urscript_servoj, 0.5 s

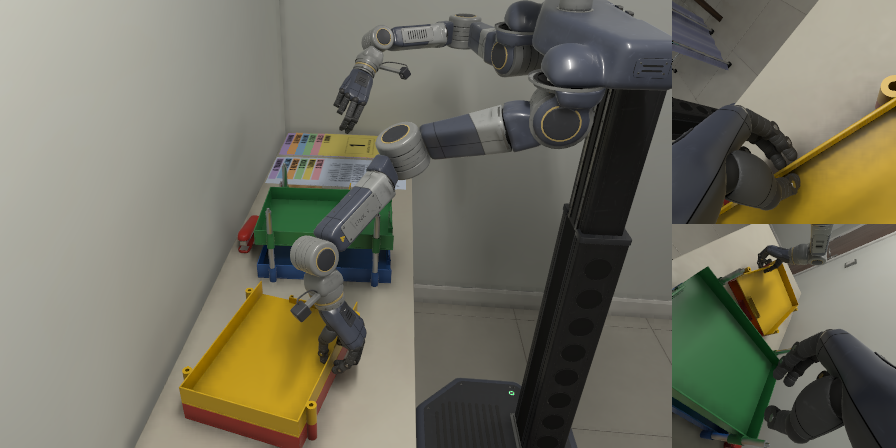R joints 66 88 -88 99 116 -53 -76, 497 -188 335, 42 6 -91, -3 100 6, 28, tips 15 25 124, 23 69 125, 7 69 125, -10 40 66, -22 39 60. L joints -10 67 103 58 -92 -75 119, 474 400 67, 33 -8 -94, 91 -22 34, 11, tips 15 -34 125, 24 -62 125, 6 -60 125, -10 -40 66, -21 -39 60. Torso joints 753. Base. Camera 383 1202 868, 9 -85 -52, -99 -10 0
servoj([1.1565, 1.5410, -1.5442, 1.7304, 2.0304, -0.9280, -1.3227]) # right
rq_move(180) # right
set_thumb([0.015, 0.025, 0.124]) # right
set_index([0.023, 0.069, 0.125]) # right
set_middle([0.007, 0.069, 0.125]) # right
set_ring([-0.010, 0.040, 0.066]) # right
set_little([-0.022, 0.039, 0.060]) # right
servoj([-0.1767, 1.1697, 1.7893, 1.0118, -1.6040, -1.3166, 2.0692]) # left
rq_move(226) # left
set_thumb([0.015, -0.034, 0.125]) # left
set_index([0.024, -0.062, 0.125]) # left
set_middle([0.006, -0.060, 0.125]) # left
set_ring([-0.010, -0.040, 0.066]) # left
set_little([-0.021, -0.039, 0.060]) # left
set_torso([0.753])
set_base([0.000, 0.000, 0.0000])

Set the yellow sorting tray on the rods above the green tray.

rq_move(179) # right
set_little([-0.021, 0.039, 0.060]) # right
servoj([-0.1748, 1.1652, 1.7977, 1.0051, -1.6061, -1.3047, 2.0741]) # left
rq_move(255) # left
set_thumb([0.015, -0.038, 0.124]) # left
set_index([0.024, -0.052, 0.125]) # left
set_middle([0.006, -0.056, 0.125]) # left
set_ring([-0.010, -0.040, 0.067]) # left
set_base([0.000, 0.000, -0.0001])
